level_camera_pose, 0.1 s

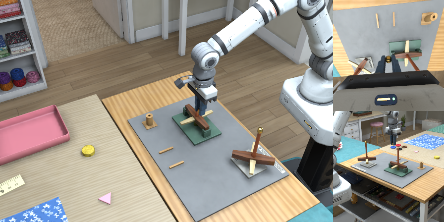R 121 853 935, 0 100 -1, -49 1 87, 16. Base. Camera 1953, 0 68 74, 100 0 0
R530713484500600499451501587016 B500500500

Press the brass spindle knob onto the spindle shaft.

R530707495500600500451500587000
